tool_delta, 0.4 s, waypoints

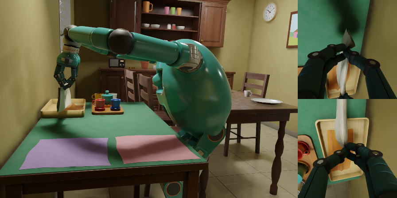R -417 141 1257, -20 98 -3, -95 -20 -23, 0, tips 0 -4 145, 12 6 147, -12 4 147. L -379 144 1086, -19 98 -5, -95 -19 -23, 0, tips 0 0 144, 12 -11 146, -12 -10 146. Base. Camera 1105, 1 17 98, 100 -4 0

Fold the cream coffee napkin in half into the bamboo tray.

R432524506490500500500t500525485i500480489m500481489 L432524504489500500500t500478486i500518492m500518491 B500500500
